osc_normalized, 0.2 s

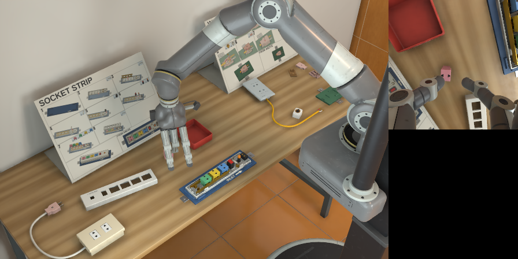R 544 349 84, -2 0 -100, -94 34 2, 30, tips 0 -28 176, 30 125 157, 0 26 178, -30 122 160. Base. Camera -527 1008 1318, 60 -42 -68, -58 -82 0

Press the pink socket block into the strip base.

[0.096, 0.010, -0.049, -0.005, -0.006, -0.033, 0.59, 0.000, 0.000, 0.000, 0.000, 0.000, 0.000, 0.000, 0.000, 0.000, 0.000, 0.000, 0.000, 0.000, 0.000, 0.000]
